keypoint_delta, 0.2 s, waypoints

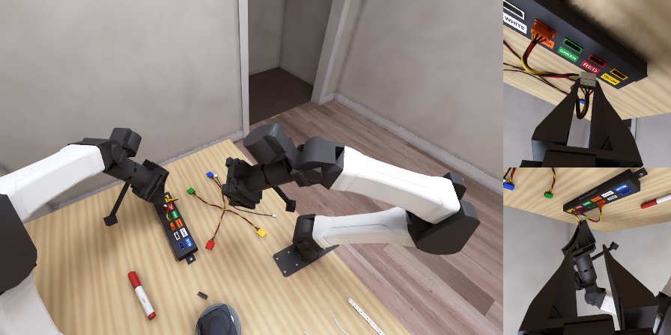R -44 460 320, -78 61 16, -6 17 -98, 38. L -284 572 379, 42 88 23, -76 20 62, 20. Camera 1444, 0 74 67, 100 0 0

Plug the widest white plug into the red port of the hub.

R500500500500500500500500500 L501502500505498499486507505
